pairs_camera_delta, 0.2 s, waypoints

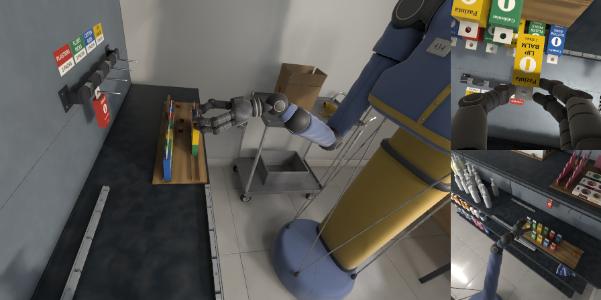R -88 -111 705, -99 16 -1, 13 72 -68, 35, tips 0 -30 176, 15 32 178, -15 25 177. Base. Camera 583, 14 -77 -63

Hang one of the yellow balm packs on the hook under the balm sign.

position x=-11 y=-53 z=-10 rotation rx=+0.0 ry=+0.1 rz=+0.1 grip=-15 thumb thumb_x=+0 thumb_y=+6 thumb_z=-2 index index_x=+0 index_y=-8 index_z=-2 middle middle_x=+0 middle_y=+0 middle_z=+0 | base forward=+0 left=+0 turn_left=+0.0
